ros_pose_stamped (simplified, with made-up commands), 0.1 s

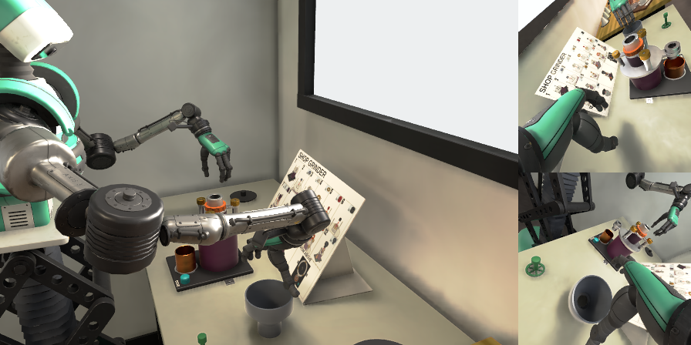R 452 -303 136, 0 0 -100, -26 97 0, 96, tips 15 -36 107, 21 130 107, 4 129 109, -13 123 109, -31 118 92. L 483 210 193, 0 0 -100, -50 87 0, 60, tips 15 -9 124, 24 -84 125, 7 -84 125, -10 -40 66, -21 -39 60. Base. Camera 172 -972 651, 34 87 -35, 93 -37 -2
right_pose: {position: {x: 0.4516, y: -0.3028, z: 0.1363}, orientation: {x: 0.132, y: -0.991, z: 0.000, w: 0.001}}
right_gripper: {position: 0.0960}
right_thumb: {thumb_x: 0.0146, thumb_y: -0.0360, thumb_z: 0.1067}
right_index: {index_x: 0.0211, index_y: 0.1297, index_z: 0.1072}
right_middle: {middle_x: 0.0041, middle_y: 0.1295, middle_z: 0.1091}
right_ring: {ring_x: -0.0127, ring_y: 0.1225, ring_z: 0.1088}
right_little: {little_x: -0.0309, little_y: 0.1180, little_z: 0.0917}
left_pose: {position: {x: 0.4830, y: 0.2102, z: 0.1934}, orientation: {x: 0.260, y: -0.966, z: 0.001, w: 0.002}}
left_gripper: {position: 0.0597}
left_thumb: {thumb_x: 0.0147, thumb_y: -0.0094, thumb_z: 0.1245}
left_index: {index_x: 0.0239, index_y: -0.0838, index_z: 0.1250}
left_middle: {middle_x: 0.0067, middle_y: -0.0844, middle_z: 0.1254}
left_ring: {ring_x: -0.0098, ring_y: -0.0400, ring_z: 0.0663}
left_little: {little_x: -0.0215, little_y: -0.0389, little_z: 0.0595}
base: {forward: 0.0000, left: 0.0000, turn_left: 0.000}

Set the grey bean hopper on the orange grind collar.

right_pose: {position: {x: 0.4518, y: -0.3028, z: 0.1359}, orientation: {x: 0.132, y: -0.991, z: 0.000, w: 0.001}}
right_thumb: {thumb_x: 0.0146, thumb_y: -0.0340, thumb_z: 0.1076}
right_index: {index_x: 0.0211, index_y: 0.1268, index_z: 0.1092}
right_middle: {middle_x: 0.0041, middle_y: 0.1265, middle_z: 0.1111}
right_ring: {ring_x: -0.0127, ring_y: 0.1255, ring_z: 0.1088}
right_little: {little_x: -0.0279, little_y: 0.1160, little_z: 0.0937}
left_gripper: {position: 0.0600}
left_thumb: {thumb_x: 0.0147, thumb_y: -0.0097, thumb_z: 0.1245}
left_index: {index_x: 0.0238, index_y: -0.0844, index_z: 0.1250}
left_middle: {middle_x: 0.0066, middle_y: -0.0846, middle_z: 0.1254}
left_ring: {ring_x: -0.0100, ring_y: -0.0401, ring_z: 0.0655}
left_little: {little_x: -0.0213, little_y: -0.0388, little_z: 0.0596}
base: {forward: 0.0002, left: -0.0001, turn_left: 0.000}
